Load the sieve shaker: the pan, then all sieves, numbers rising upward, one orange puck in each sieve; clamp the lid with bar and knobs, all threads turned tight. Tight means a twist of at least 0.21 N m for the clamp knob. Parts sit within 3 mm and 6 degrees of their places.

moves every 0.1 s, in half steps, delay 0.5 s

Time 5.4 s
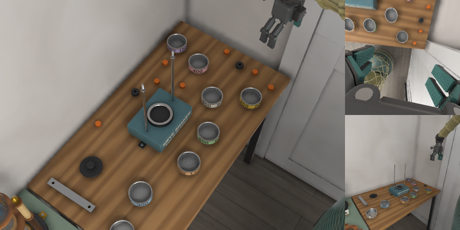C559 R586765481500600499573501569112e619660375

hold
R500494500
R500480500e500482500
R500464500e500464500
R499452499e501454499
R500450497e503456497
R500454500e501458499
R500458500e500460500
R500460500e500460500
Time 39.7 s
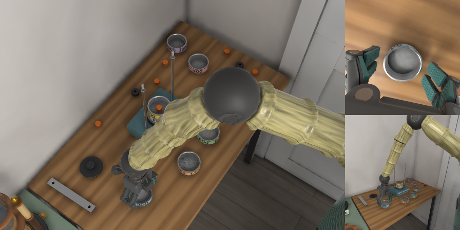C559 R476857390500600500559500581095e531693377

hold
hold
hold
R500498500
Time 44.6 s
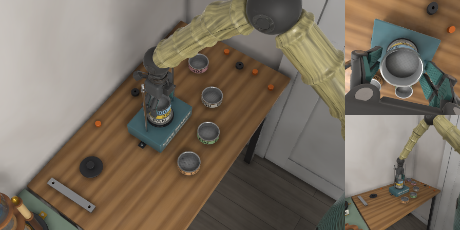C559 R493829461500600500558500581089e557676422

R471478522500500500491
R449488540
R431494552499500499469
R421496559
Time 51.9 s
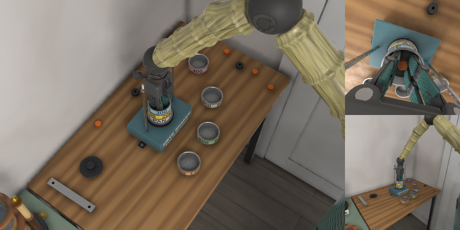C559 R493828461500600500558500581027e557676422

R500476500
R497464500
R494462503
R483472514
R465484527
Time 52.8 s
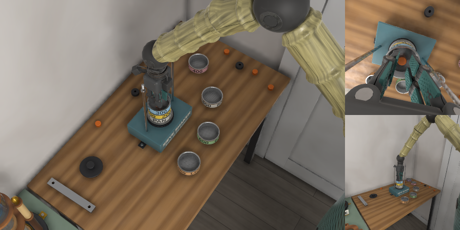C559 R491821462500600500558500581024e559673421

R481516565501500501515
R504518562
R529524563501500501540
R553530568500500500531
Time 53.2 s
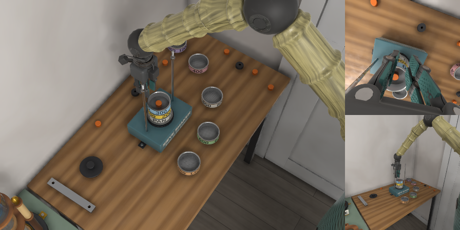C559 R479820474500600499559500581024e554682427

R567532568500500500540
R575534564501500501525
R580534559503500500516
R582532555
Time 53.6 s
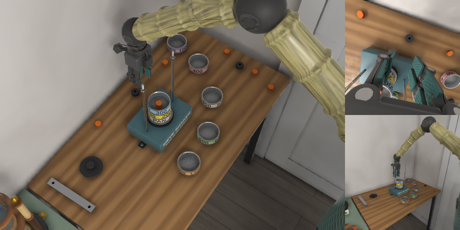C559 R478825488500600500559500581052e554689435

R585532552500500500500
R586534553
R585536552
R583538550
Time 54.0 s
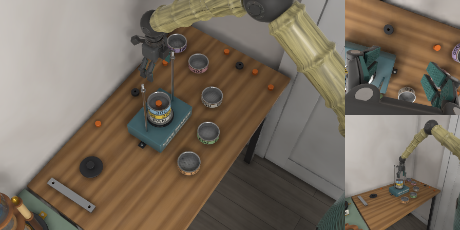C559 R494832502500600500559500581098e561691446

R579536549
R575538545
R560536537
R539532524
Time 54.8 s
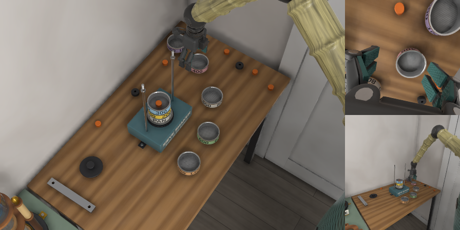C559 R528848524499600500558501581098e578697466

hold
hold
hold
R500496497
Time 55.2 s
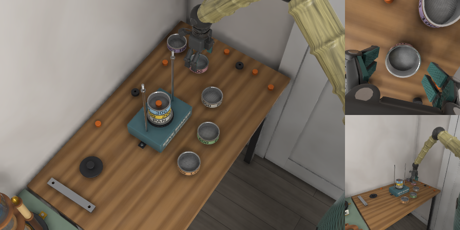C559 R531851526500600500558500581098e579699468

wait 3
R501518501
R501536501500500500497
R501538501
R500528500
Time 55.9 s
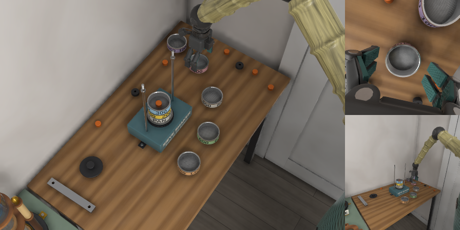C559 R531851525500600500559500581098e579699468

R500512497
hold
hold
R500498500500500500473
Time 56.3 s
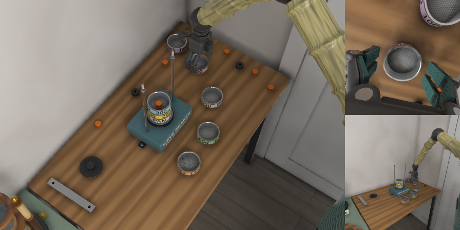C559 R531857526500600500559500581095e578703470

hold
hold
hold
R499496499
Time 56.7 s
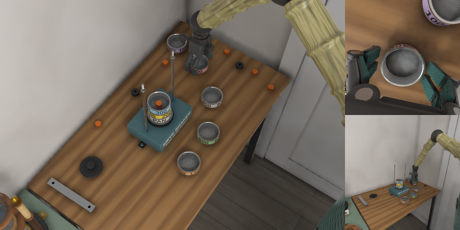C559 R531859526500600500559500581095e578705470

R496486496
R489472491
R471460481
R453454468
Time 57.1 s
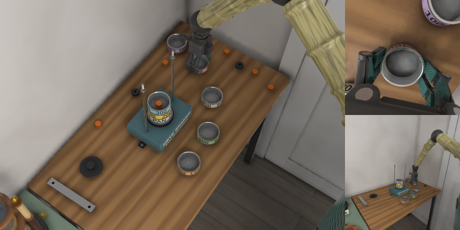C559 R531859526500600500559500581078e578705470

R433450456
R422450450e464474457
R421452448e463478455
R424456451e464482457
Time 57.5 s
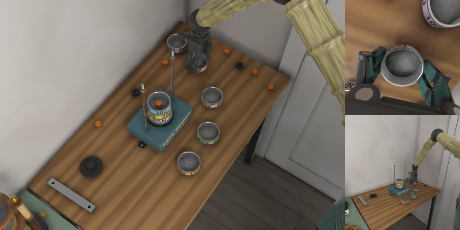C559 R528854524499600500559500581078e577701468

R426458454e467486459
R428460456e469488461
R425460453500500500500e466490458
R419456450e465490454
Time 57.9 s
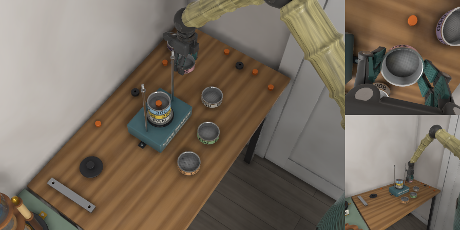C559 R512844514500600500559500581078e569695458

R418454443e466490452
R422452438
R432452434
R444454429
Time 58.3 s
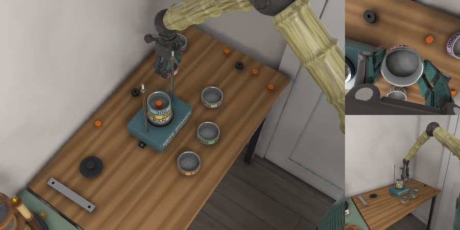C559 R496835504500600500559500581078e562693449

R468460428
R493466429
R522472427
R542476425
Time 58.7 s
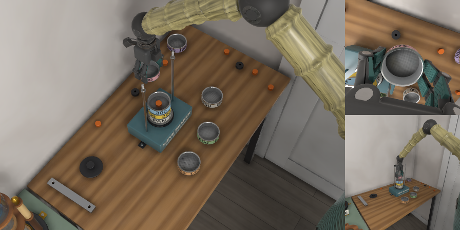C559 R480825491500600500559500581078e555690438

R559484428
R564492437
R556498455
R540502473
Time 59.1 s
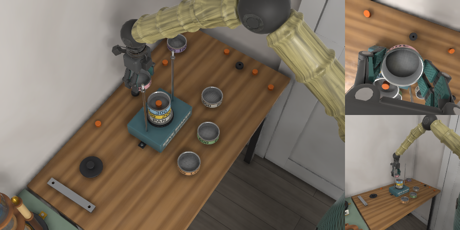C559 R477819477500600500559500581078e554684430

R520502486
hold
hold
hold
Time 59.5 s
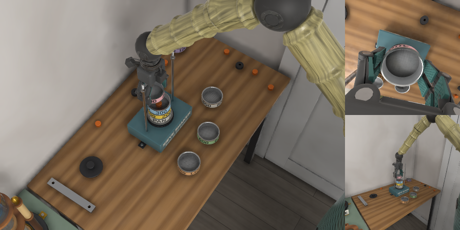C559 R490816462500600500559500581078e561671420

hold
hold
R500500500
hold
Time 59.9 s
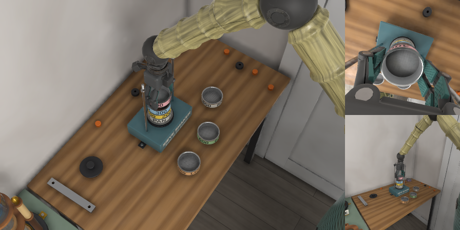C559 R493816460500600500558500581078e562669419

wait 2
R501510499
R501518499
R500520500
R500516500
R501512499
R501508499
hold
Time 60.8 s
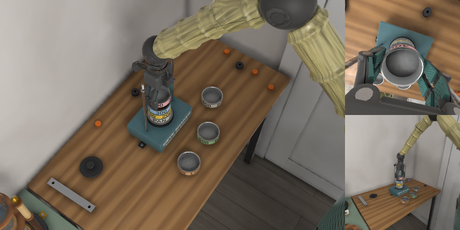C559 R493818460500600500558500581078e562671420

hold
R500500500500500500511
hold
hold
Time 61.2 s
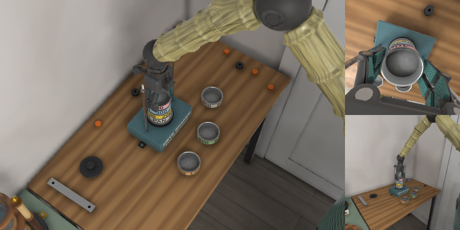C559 R493822461500600500558500581078e560672421

hold
R499492499
R499476499
R496468501
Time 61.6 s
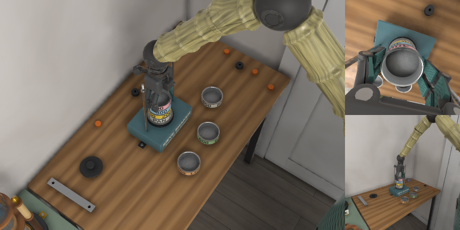C559 R493822461500600500559500581083e560672421

R490470507
R474480519500500500492
R452488537
R435494551500500500471
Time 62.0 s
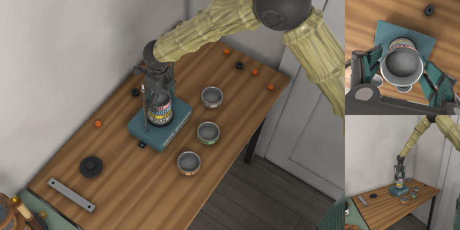C559 R493821461500600500559500581089e561671421

R422496557
R418496559500500500472
R419498554
R431500546501500501490
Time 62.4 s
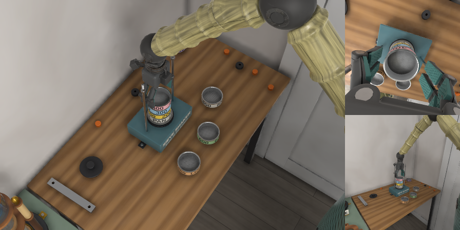C559 R489815464500600500559500581084e561672422

R447498534
R473498520
R498502510
R522512512
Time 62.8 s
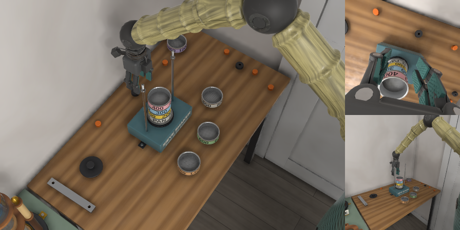C559 R472814476501600499559500581042e552685428

R537522528
R547534547
R553546562
R555550572
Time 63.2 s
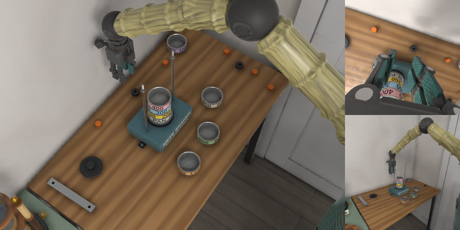C559 R462814482500600499559500581038e549691430

R553548576
R553548576
R555552575
R553552574
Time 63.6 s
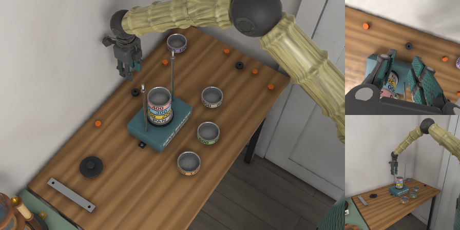C559 R471820490500600500559500581038e552692437

R553552574
R550550571
R546550564
R537548551
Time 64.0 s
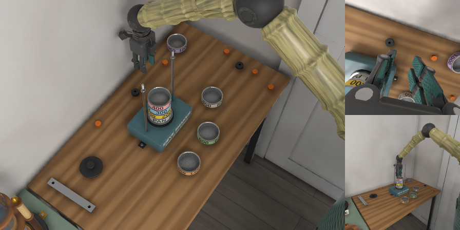C559 R482831507500600499559501581038e557700449

R525540532
R512524516
hold
hold
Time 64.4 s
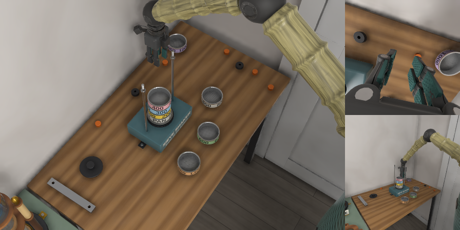C559 R493843523500600499559501581038e561709460

hold
hold
R500500500
R500504500
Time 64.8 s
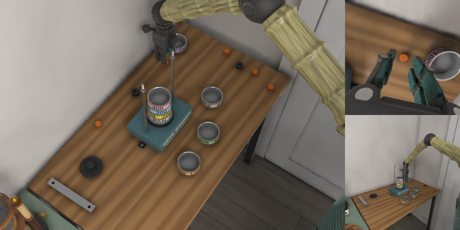C559 R498850530500600499559501581038e562714464

R500524500
R501544501500500500497
R501546501
R500536500
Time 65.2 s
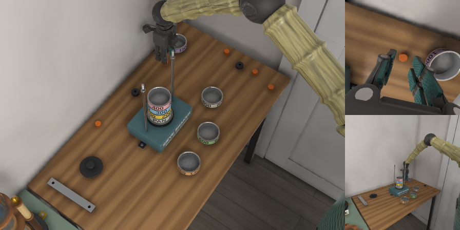C559 R498850530500600500559500581038e562714464

R500516500
hold
hold
R501498499500500500477
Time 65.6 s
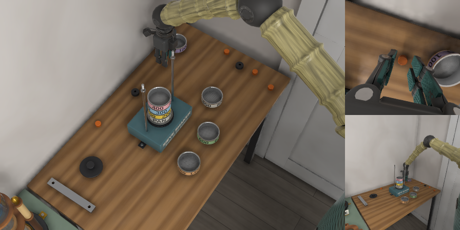C559 R498858530500600500559500581035e561720465

hold
hold
hold
R499496499
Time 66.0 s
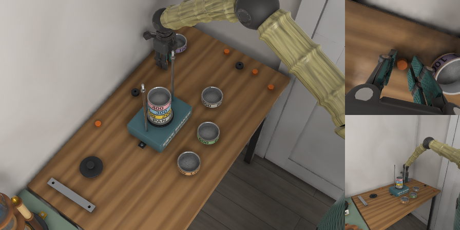C559 R498860530500600500559500581035e560722466

R497484494
R493468487501500499492
R485450470
R475440450500500500500
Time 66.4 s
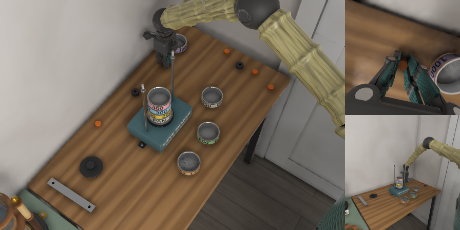C559 R498860530500600500559500581019e560722466

R466432435
R461432427
R460432422
R458436421
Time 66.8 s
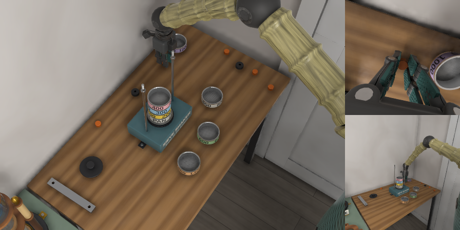C559 R497854527500600500559500581018e560716463

R458438418
R458440418
R463440417
R466438417
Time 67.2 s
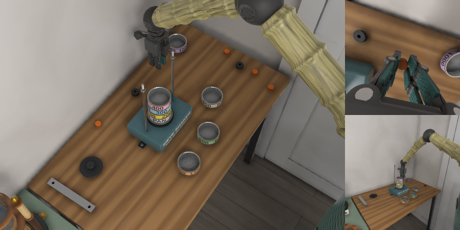C559 R489840512500600500559500581018e557703453

R471440420
R478446427
R487460443
R497474462
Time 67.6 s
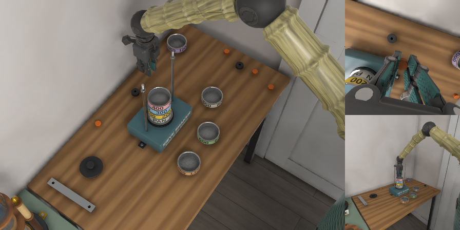C559 R480827494500600500559500581018e555692440

R508486473
R522492477
R541490464
R557486449
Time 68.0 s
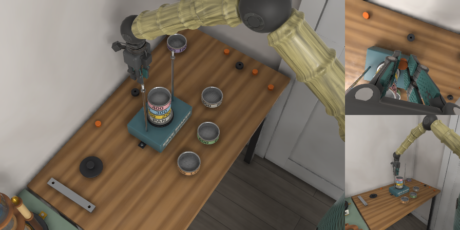C559 R475816479500600500559500581018e555682428

R560486444
R555492445
R541504462
R525514477
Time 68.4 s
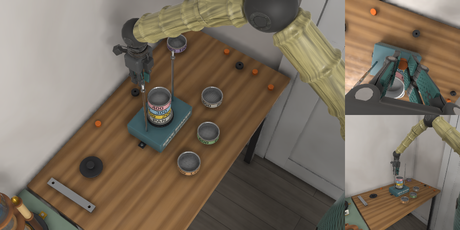C559 R480814473500600500559500581018e558677425

R510526490
R503536497
R500538500
R499532499
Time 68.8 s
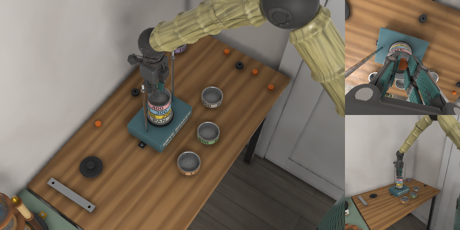C559 R492812462500600500559500581018e564668419

R500518497
hold
R500500500
hold
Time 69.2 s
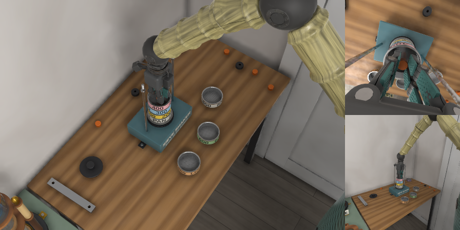C559 R493819461500600500559500581018e561671420

R500500500500500500510
R500500500500500500506
hold
hold
R500496500
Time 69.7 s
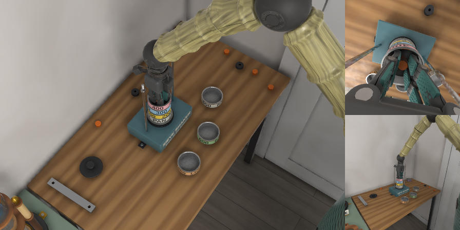C559 R493821461500600500559500581018e560672421

R500482500
R501466499
R506462495
R513466490
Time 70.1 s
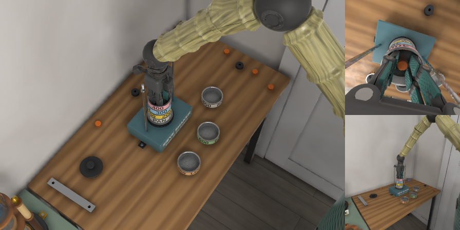C559 R493821461500600500559500581025e560672421

R530476480
R553488469
R569498459
R575510460500500500503
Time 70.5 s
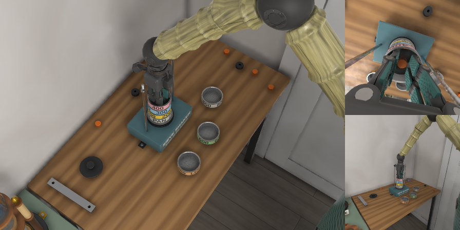C559 R493816461500600500559500581025e563669419

R570528469
R563546479500500500528
R563564485
R565578488499500499540
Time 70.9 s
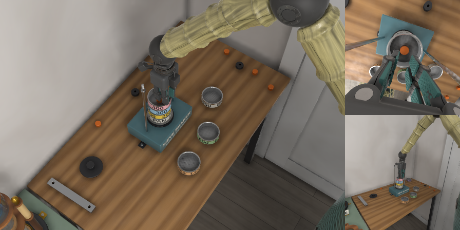C559 R502813456500600500558500581025e570662415

R565584490499500499534
R561588492501500499531
R554586493
R547580494
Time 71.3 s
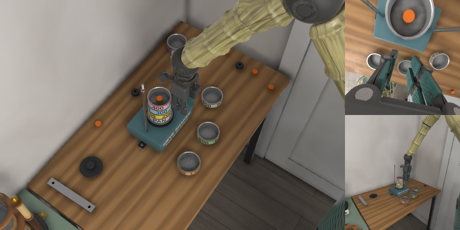C559 R516820450499600500558500581051e572661417

R533564497
R520546498
R509522497
hold
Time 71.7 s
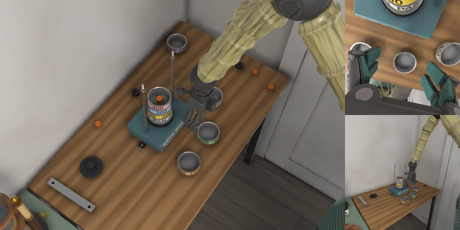C559 R530839448500600500558500581098e565670424

hold
hold
R499518499
R500536497500500500497
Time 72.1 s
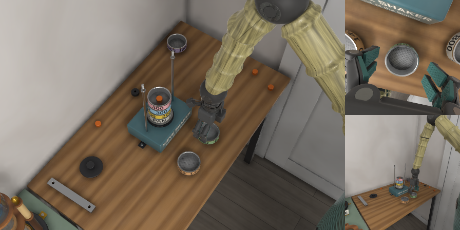C559 R536851447500600500559500581098e561677429

R501538499
R500526500
R500512500
hold
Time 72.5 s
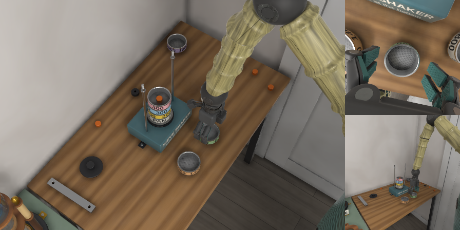C559 R536851447500600500559500581098e560678430

hold
R500500500500500500473
hold
hold
